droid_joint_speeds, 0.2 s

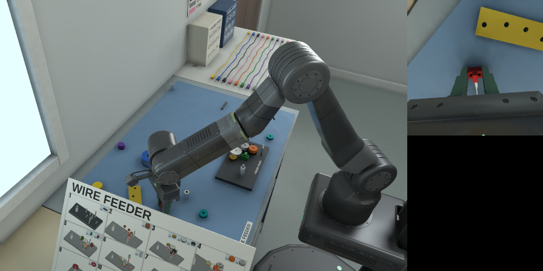R joints -35 49 74 0 56 -17, 561 274 874, 0 0 -100, 79 -61 0, 24. Torso joints 440. Base. Camera 253 843 1688, 26 -72 -64, -92 -39 7

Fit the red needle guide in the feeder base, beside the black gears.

[0.00, 0.00, 0.00, 0.00, 0.00, 0.00, 0.89, 0.000, 0.000, 0.000, 0.00]
